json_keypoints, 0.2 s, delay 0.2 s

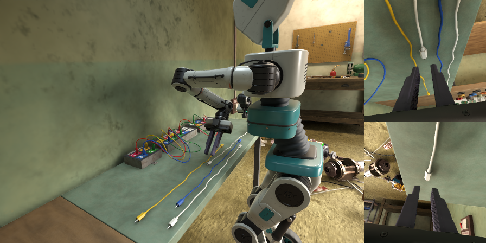R 248 -431 57, -4 -71 -70, 100 -5 0, 22. L 278 182 58, 2 70 -71, -100 2 0, 22. Base. Camera -111 942 450, 55 -79 -27, -83 -56 -7
{"right": {"points": [252.8, -345.7, 141.8, 227.0, -429.5, 57.2, 269.3, -431.8, 57.2]}, "left": {"points": [275.5, 97.8, 143.1, 256.4, 182.8, 57.9, 298.8, 181.8, 58.0]}, "base": [0.0, 0.0, 0.000]}

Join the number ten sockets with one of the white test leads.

{"right": {"points": [254.5, -345.4, 118.2, 228.8, -429.3, 33.6, 271.1, -431.5, 33.6]}, "left": {"points": [272.6, 97.2, 118.7, 254.9, 183.0, 34.0, 297.2, 181.1, 33.8]}}
